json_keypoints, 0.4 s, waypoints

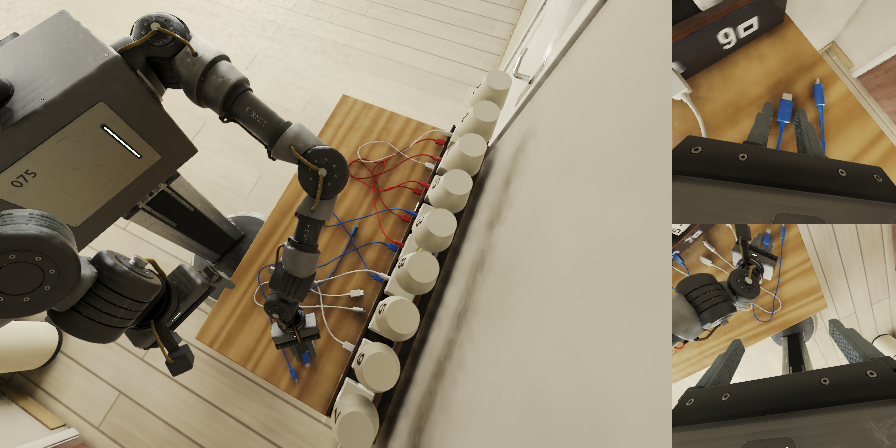R 456 -31 1210, 0 0 -100, 0 -100 0, 110. L 614 -9 866, 51 -34 -79, -56 -83 0, 29. Camera 668 110 1728, -26 23 -94, 74 67 -4
{"right": {"points": [456.0, -31.3, 1329.9, 456.0, 33.7, 1209.9, 456.0, -96.3, 1209.9]}, "left": {"points": [552.5, 32.0, 960.0, 600.6, -29.6, 865.6, 627.8, 11.1, 865.6]}}

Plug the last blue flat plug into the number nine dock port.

{"right": {"points": [456.2, -31.4, 1329.9, 456.2, 33.6, 1209.9, 456.1, -96.4, 1209.9]}, "left": {"points": [552.7, 32.1, 959.7, 608.8, -17.5, 865.4, 619.9, -0.9, 865.4]}}
